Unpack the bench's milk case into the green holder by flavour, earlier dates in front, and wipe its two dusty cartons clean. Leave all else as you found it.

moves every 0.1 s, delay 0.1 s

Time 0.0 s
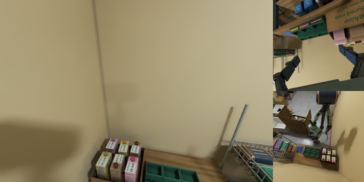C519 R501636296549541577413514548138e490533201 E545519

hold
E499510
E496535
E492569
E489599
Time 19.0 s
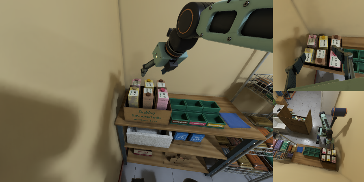C536 R518555361476574563594502533100e560512233 E504535

R494512502501481501500e525506513
R495511502501482501500
R495511503501482501500
R495512503501481501500
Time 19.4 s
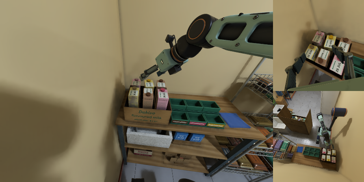C536 R515560362456572554579502561100e570514240 E504535

R495512503501481501500
R495511502501481501500
R494511502501481501500
R494512502501482501500
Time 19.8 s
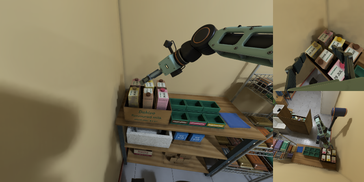C536 R513564362443571542561502579100e580519251 E504535

R494512503501482501500
R494512503501482500500
R493514503501482500500
R492515502501482501500
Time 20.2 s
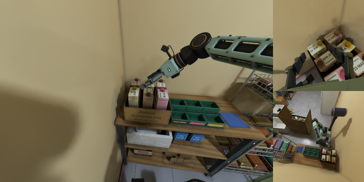C536 R511569364433569525537502593100e588525265 E504535

R491516502502482501500
R491516502501483501500
R494510501501490500500
hold
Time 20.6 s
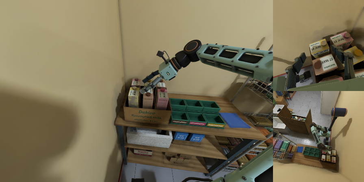C536 R507576364427568508512501599100e593533278 E504535

R500500499500500500500
R500500500
hold
R499501500
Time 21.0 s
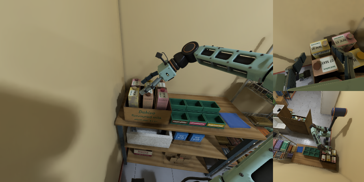C536 R507576364427568508511500599100e593533278 E504535

R493508501500500498500
R487517502500499495500
R481523503500498495500
R480526502500499496500
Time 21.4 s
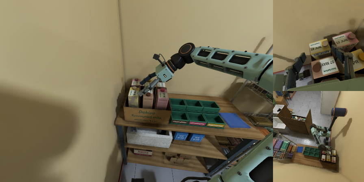C536 R503581365430571507510500600100e590532282 E504535

R483523502
R487516501
R493509500
hold
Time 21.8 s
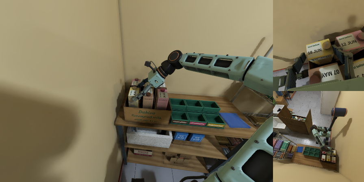C536 R496590366432573507509500600100e588532285 E504535

hold
R500500500500500500479
hold
hold
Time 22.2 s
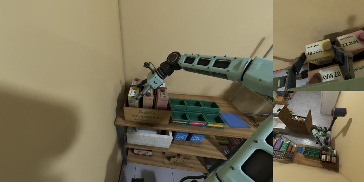C536 R496590366432573507510499600094e588532285 E504535

hold
hold
hold
hold
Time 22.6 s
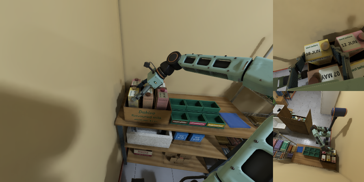C536 R496590366432573507510499600089e588532285 E504535

hold
R499487498
R499471499
R499452501
R500443501
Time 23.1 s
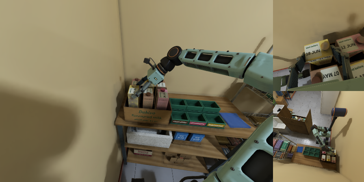C536 R496580366432574506509501600089e586529284 E504535

R499438500
R499439500
R498439501501502501500
R498439501501503501500
